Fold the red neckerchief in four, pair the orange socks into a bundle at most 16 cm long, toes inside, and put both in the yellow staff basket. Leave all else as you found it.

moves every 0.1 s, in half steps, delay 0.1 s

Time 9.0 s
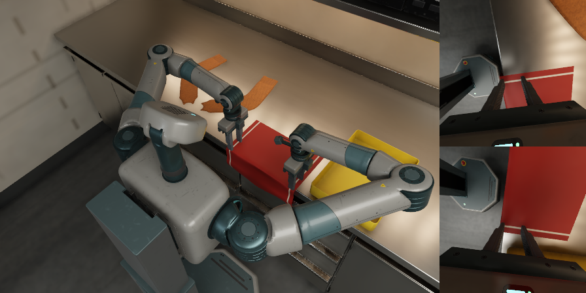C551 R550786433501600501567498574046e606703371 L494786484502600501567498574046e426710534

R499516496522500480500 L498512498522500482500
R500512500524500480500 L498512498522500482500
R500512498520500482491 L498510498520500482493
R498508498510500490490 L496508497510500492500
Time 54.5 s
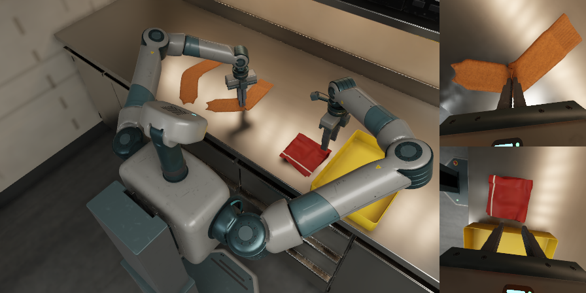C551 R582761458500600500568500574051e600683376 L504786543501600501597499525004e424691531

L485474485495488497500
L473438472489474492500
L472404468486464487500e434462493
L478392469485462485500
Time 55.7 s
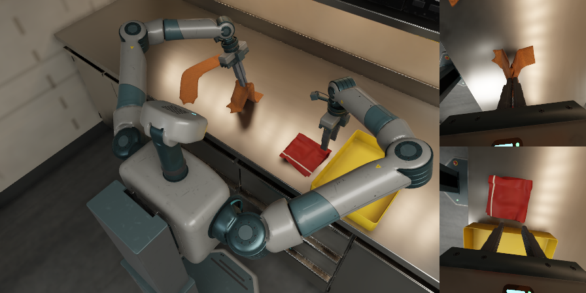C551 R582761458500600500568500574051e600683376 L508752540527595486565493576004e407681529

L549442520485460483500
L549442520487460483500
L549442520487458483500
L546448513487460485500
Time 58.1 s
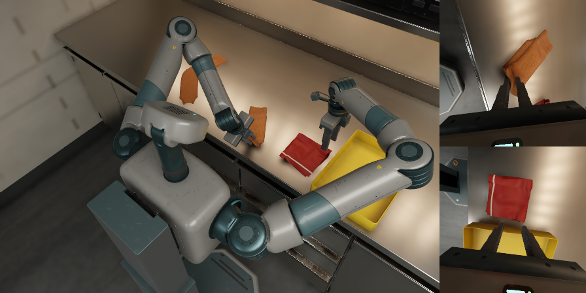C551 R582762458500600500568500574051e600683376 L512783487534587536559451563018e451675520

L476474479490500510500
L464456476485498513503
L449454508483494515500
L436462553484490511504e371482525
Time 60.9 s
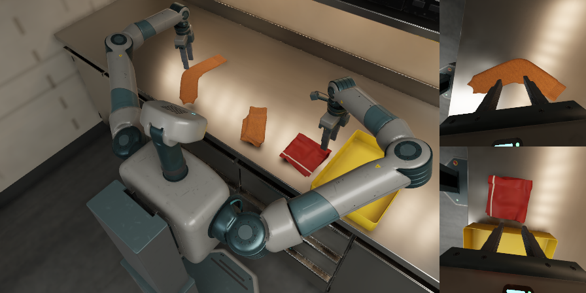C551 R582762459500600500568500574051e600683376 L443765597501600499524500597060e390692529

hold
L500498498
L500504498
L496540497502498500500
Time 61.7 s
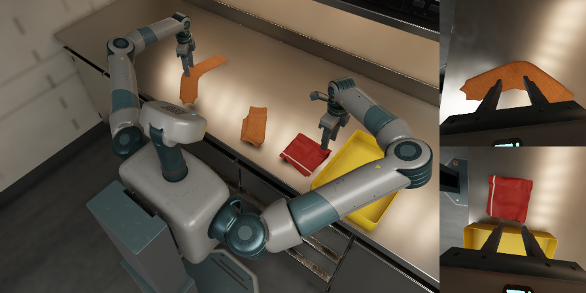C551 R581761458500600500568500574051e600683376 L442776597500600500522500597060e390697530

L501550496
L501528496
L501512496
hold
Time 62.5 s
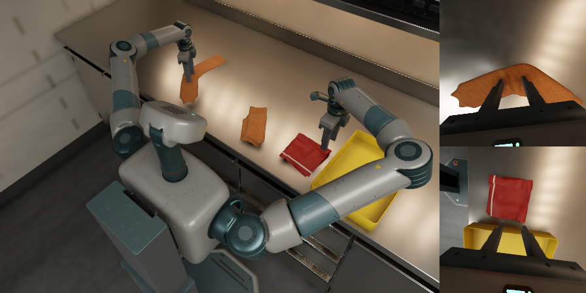C551 R581762458500600500568500574051e600683376 L442786597500600500521500598052e390701531

L495508493500500500490
L493508493500500500490
L493508495500500502490
L493510495500500502490
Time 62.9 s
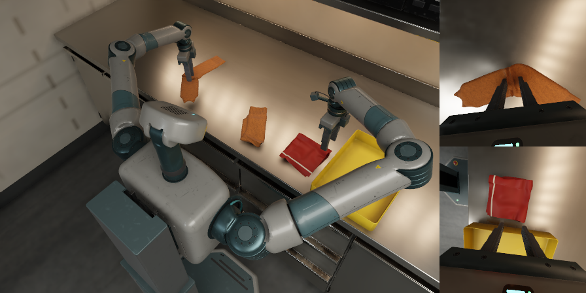C551 R582762458500600500568500574051e600683376 L442786596501600500522500598030e389701531

L491510494500500502490
L491510492500500500490
L491510494500500500490
L491510494500498500494
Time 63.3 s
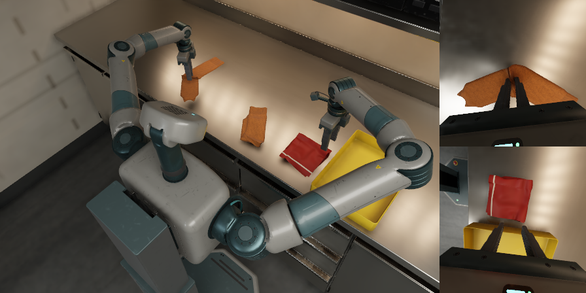C551 R582762458500600500568500574051e600683376 L442786596500600501522499598013e389701531

L491510494500498502495
hold
hold
hold
L491504494
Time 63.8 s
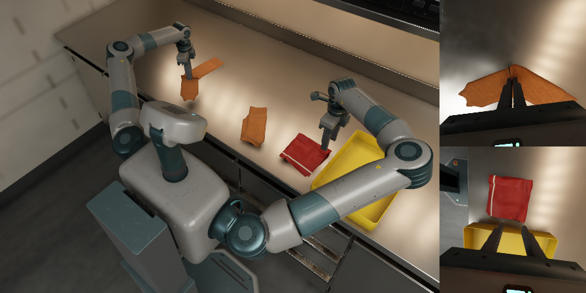C551 R582762458500600500568500574051e600683376 L441786596500600501521499598004e388701530

L485476485499500506500
L477442473502500513500e481484492
L476410465503500517500
L484396460504500519500
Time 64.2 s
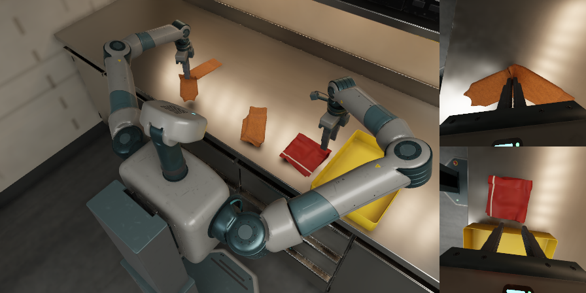C551 R581762459500600500568500574051e600683376 L438781593496600501521500598004e385700530

L509398453504500519500
L538406451502500519500
L571424449502500519500e568450508
L594438449502500519500e593452513
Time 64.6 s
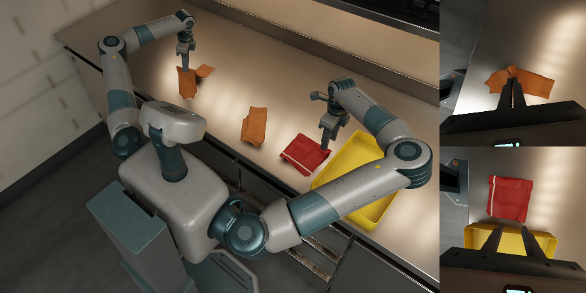C551 R581761458500600500568500574051e601683375 L441764586485599504521499598004e384693528

L608450450503500517500e608456511
L612452449501500515500e615462509
L612454451501500515500e620466504
L612456449501500515500e625466499
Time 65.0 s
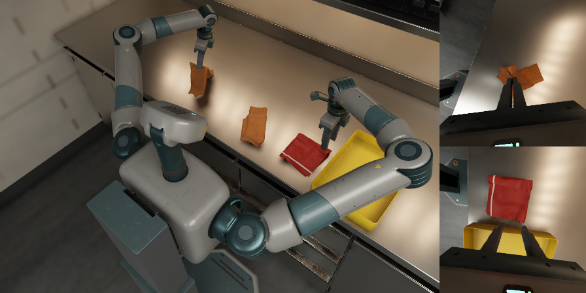C551 R582762458500600500568500574051e600683376 L459755577475597506521500598004e400685529

L612456449503500515500e630468493
L612456449503500515500e634466484
L612456451504500513500e637472479
L612456451504500513500e640478471
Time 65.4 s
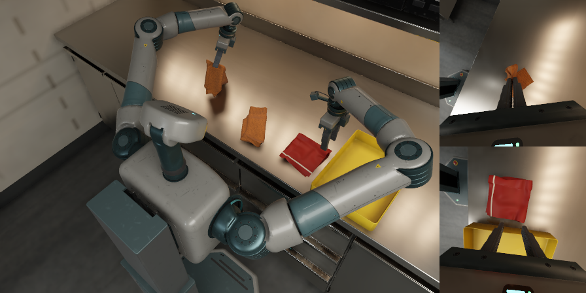C551 R582762458500600500568500574051e600682376 L479748568466594507521500598004e421678528

L612456451504502513500e644486466
L612456451503502515500
L612456451503500515500
L612456449504500513500
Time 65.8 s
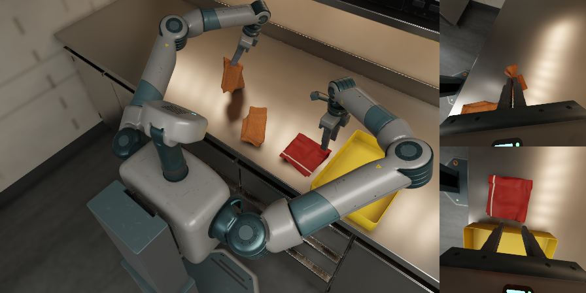C551 R582761458500600500568500574051e600683376 L499740560458590509522500598004e445674522

L612456451504500513500
L606460448504500513500
L585486433506498509500e613520433
L557514420510494502500e552502464
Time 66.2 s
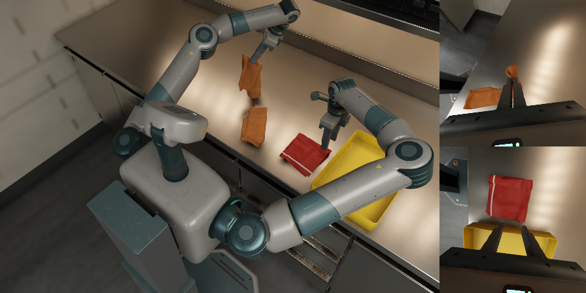C551 R582762458500600500568500574051e600682376 L519733551451587511521500598004e471677510

L521538416513492495500e488482500
L496548418517490487500
L480552414520486482500
L477552403523482478500
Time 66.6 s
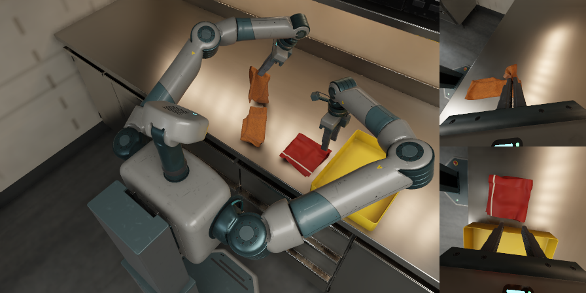C551 R582762458500600500568500574051e601682375 L524738539452586516518492598004e473674507

L476552397524480474500
L475552393524480472500e455470509
L476554395524480474500e468484508
L475556399524482474500e487494504
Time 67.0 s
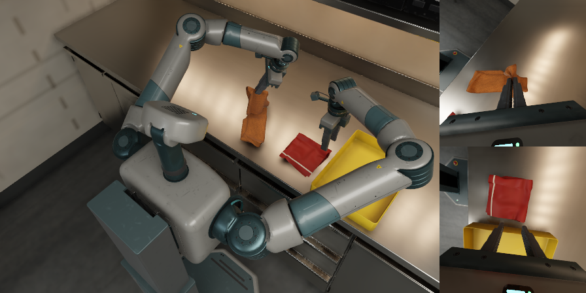C551 R582762458500600500568500574051e601683375 L520749519464590526503474596004e462668511

L479560412521482478500
L481564423518484479500
L485568434516486483500
L486568438515488485500
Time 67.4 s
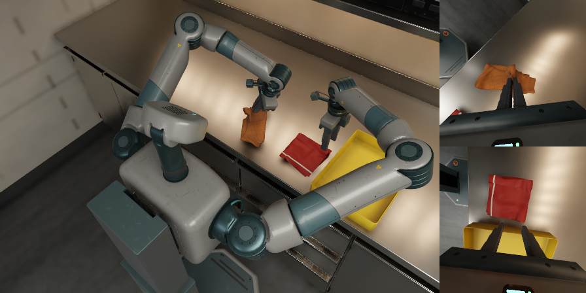C551 R582762458500600500568500574051e600683376 L516760504474590535489461592004e461667511

L486568440515488485500
L486568440515488485500e546520483
L485570442516488483500e551522478
L485570442515488485500
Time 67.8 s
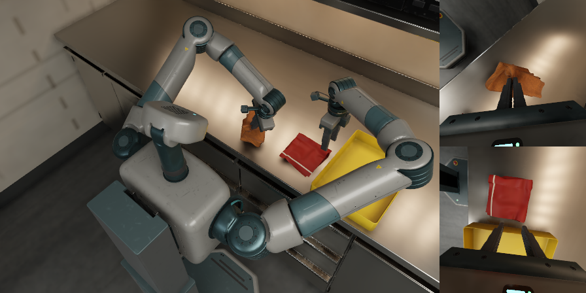C551 R582762458500600500568500574051e600683376 L514773494479588542479454586004e467669509

L489554455513490488500
L493530472
L496510489503498496500
L496500497
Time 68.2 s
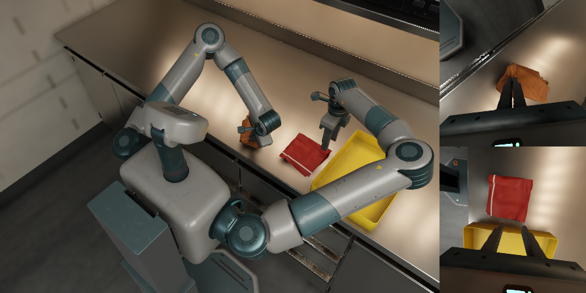C551 R582762458500600500568500574051e600683376 L512781487483586548471449581004e476673504

hold
hold
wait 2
R496498501 L496498501
hold
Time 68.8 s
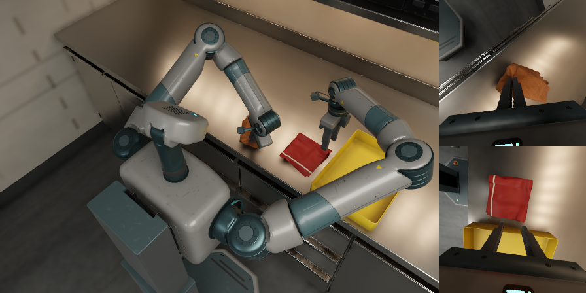C551 R582762458500600500568500574051e600683376 L512781487483586547471450581004e476673504

hold
L498500502
hold
hold
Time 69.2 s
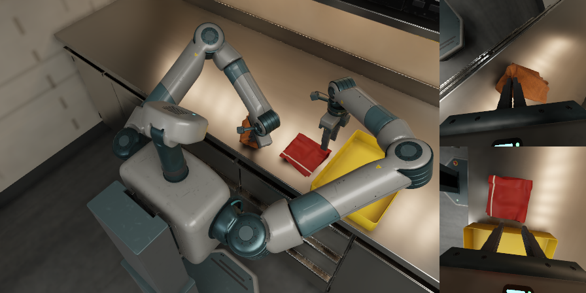C551 R582762458500600500568500574051e600683376 L512781487483586547471450581004e476673505

L498498500500500500506
L499496496498500500500
L500494492496500497510
L500494490495500497500
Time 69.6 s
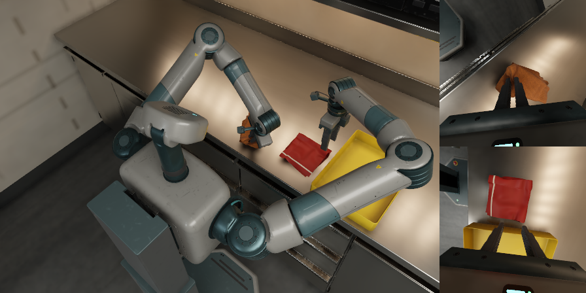C551 R582762458500600500568500574051e600683376 L512781487483587547471450582020e476673505

L501492486493500496500
L507476475489500496500
R493498503500498500500 L507458465481500492500
R474496515500492500500 L490442480473500491500
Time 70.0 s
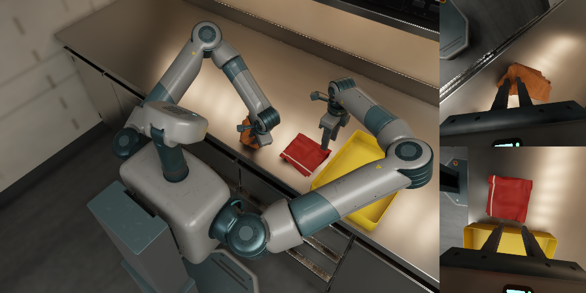C551 R582762458500600500568500574051e600683376 L513779484485589542470455584020e474673506

R453496531500486500500 L462436505466500487500
R431496547500480498500e472492566 L436438536462500486500
R421494560500476498503 L419444557464500487503
R418494561500476500500 L418456575471500490500e316516565
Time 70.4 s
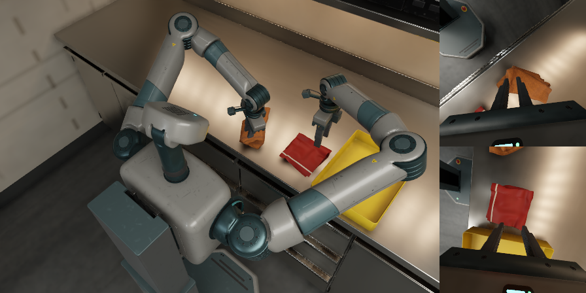C551 R574761464500600500561500580051e598682382 L507768485492597523468475592021e455669515

R421494558500480500507 L419470588481500492504e334522546
R422496552500482500500 L426482595489500496500e355528532
R424496552500484500511 L427488600492498498504e369534523
R424496552502484500500 L426490603494498499500e381532513
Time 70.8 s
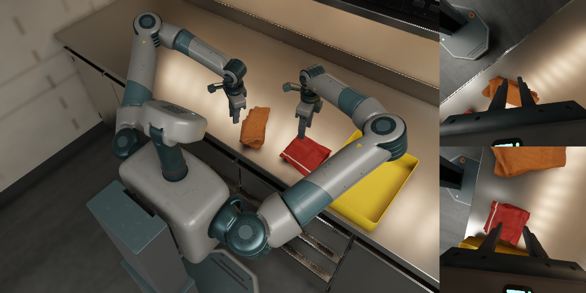C551 R562761474500600500551500586058e592681395 L495763499496599512467488594027e424672525

R424496554502486500504 L426490605496500499504
R424496552502486500500 L426492605496500499500
R424496552500486500503 L426492603496500499503
R427496551500484500500 L428492604496500499500
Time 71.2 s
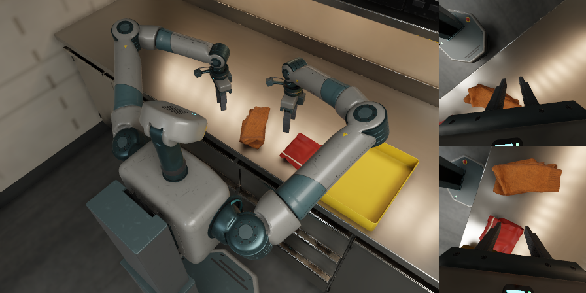C551 R547760485500600500542500591069e584681407 L481762521497600507467493594038e402678528

R426494553500484500504 L428490604496500499504e424530493
R426494553502486500500 L428490604e433526491
R426496553502486500504 L429490602498500498504e443524491
R427496551502486500500 L427490602498500500500e451528492
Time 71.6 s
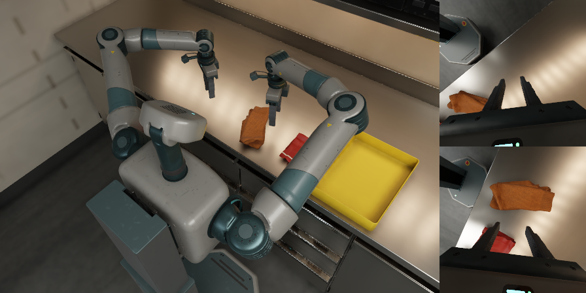C551 R536760494501600499534500594073e574682419 L470761538498600504467496594042e387684527

R426496553502484500504 L428490604496500499504e461522492
R426496553502484500500 L428490604496500499500e473520494
R431496549500486500500 L434490597496500499500e480514496
R453496531500490500500 L452492566
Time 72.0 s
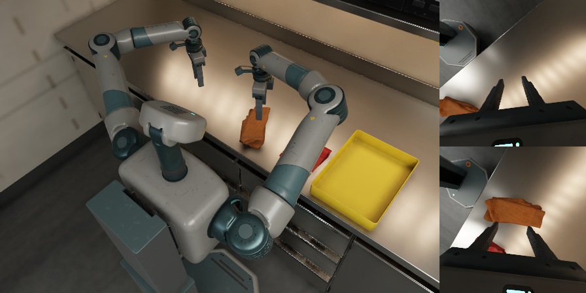C551 R523759504500600500526500597081e563683429 L457760557499600501467499594050e378688525

R475496513
L495496505
hold
hold
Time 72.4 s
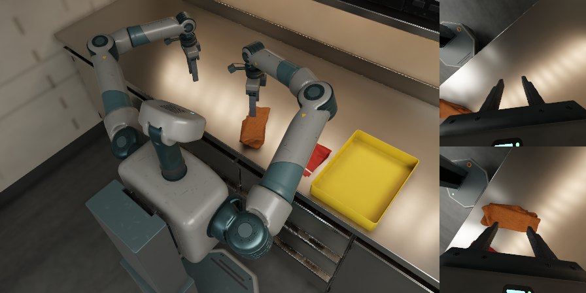C551 R516759509501600499521500598081e557684434 L451759565500600499467501594050e377690525

hold
hold
hold
hold
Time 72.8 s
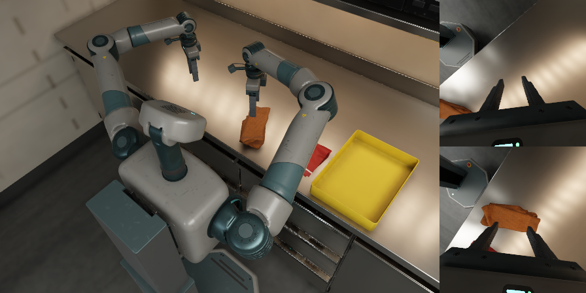C551 R516759509500600500521500598081e557684434 L451759565499600500467500594050e377690525

L503496495
hold
L501498496
hold
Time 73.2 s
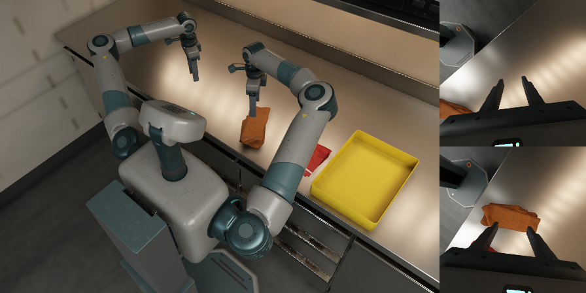C551 R517759509500600500521500598081e557684434 L452759565499600500467500594050e377689525

hold
R499536496
R498574491
R496604489
R496606489
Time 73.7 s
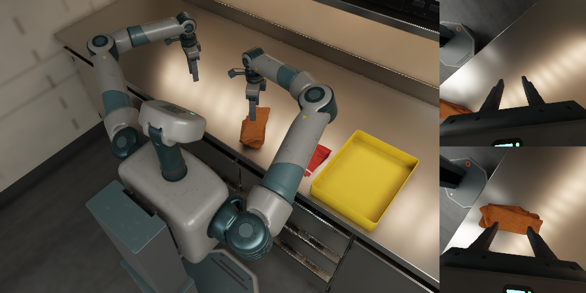C551 R516767508500600500521500598081e558687434 L452759565499600500467500594050e377690525

R496588491
R495564493e498536508
R499546496e494526509
R499538496
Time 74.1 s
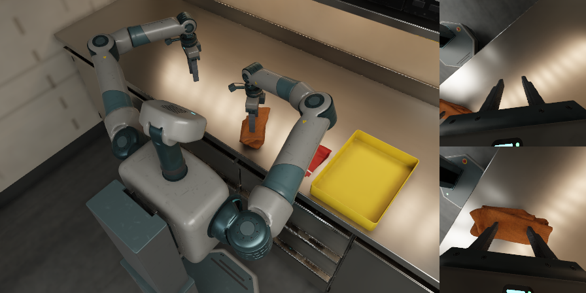C551 R516781507500600500521500598081e559696436 L452759565499600500467500594050e377690525

R500526498
hold
hold
hold
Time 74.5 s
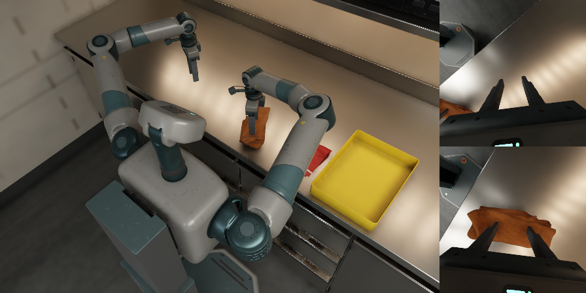C551 R515785507500600500521500598080e558698436 L452759565499600500467500594050e377690525

R501512496502500500490
R501510494502500500490
R502510492502500500490
R500512492500500500490
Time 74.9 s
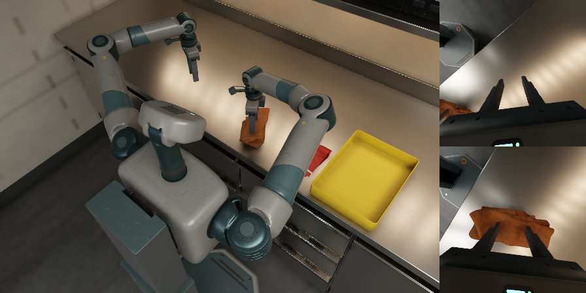C551 R515785507500600500521500598070e559698436 L452759565499600500467500594050e377690525

R500512492500500498490
R500512492500500498490
R500512492500500498490
R500512492500500500490
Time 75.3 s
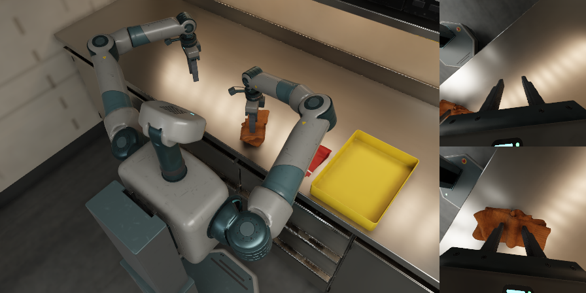C551 R515785506500600500521500598042e559698436 L452759565499600500467500594050e377690525

R502512492500500500490
R502512492500500500490
R502512492500500498490
R500512490500500498490
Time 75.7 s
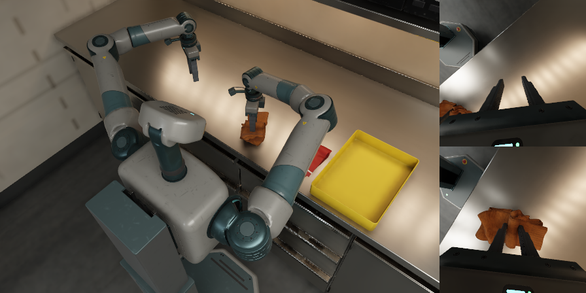C551 R515785506499600500521500598032e559698436 L451759565499600500467500594050e377690525

R500512490500500498490
R502512490500500500490
R502512492500500500492
R501512494500500500492
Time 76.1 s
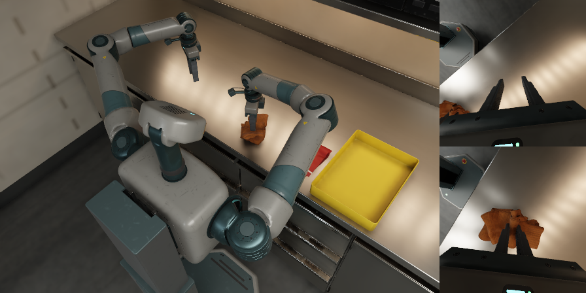C551 R515785505500600500522500598016e560697435 L452759565499600500467500594050e377690525

R501512494500500500493
R501512494500500500493
R501512494500500500494
R503506495
R508476491500496500500
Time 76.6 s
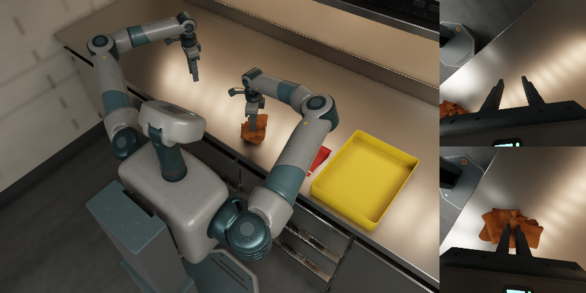C551 R515785505500600501522500598013e560697435 L452759565499600500467500594050e377690525

R516440489502492500500
R521406488504490501500
R524392484506488501500
R530392482506486501500
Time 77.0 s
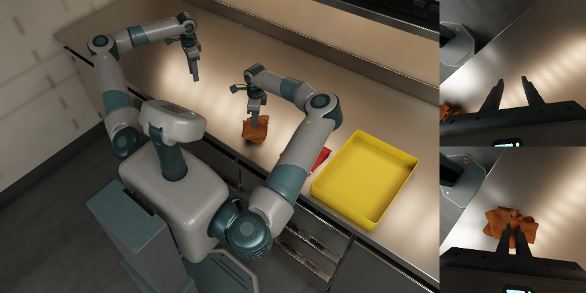C551 R517777504499600501519499598013e563692432 L452759566499600500467500594050e377690525

R543400478508484502500
R565414470509478504500
R587430460513472505500e575472423
R603450453515468505500
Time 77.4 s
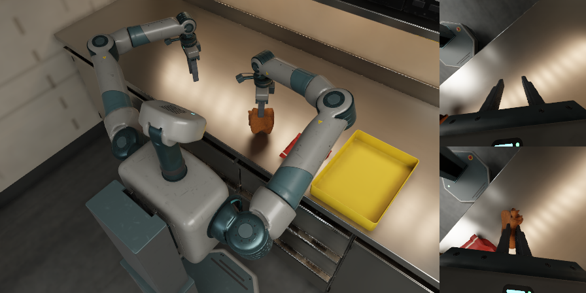C551 R524759501498600506509494599013e570683424 L451759565499600500467500594050e377690525

R613466447517466506500
R617478446515464505500
R617482446515464505500
R618482448515464505500
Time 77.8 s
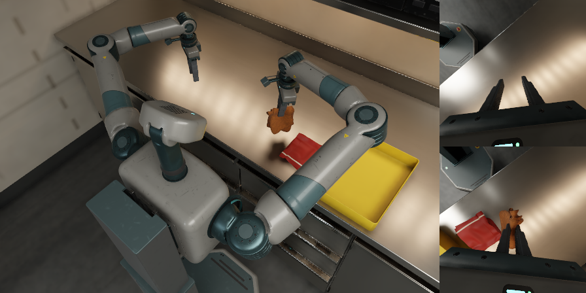C551 R543752492493599515490484598013e586683405 L452759565499600500467500594050e377690525

R617482448517464506500
R617482446517464506500e559538398
R617482446517464506500e550536404
R619484446515466505500e540534412
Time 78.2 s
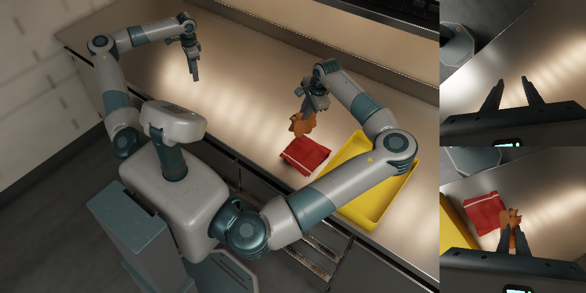C551 R564749483485596522470474592013e599689386 L452759565499600500467500594050e376690525

R619488446515466505500e533536419
R618492448516466503500
R618494448516466503500
R619498446516468503500
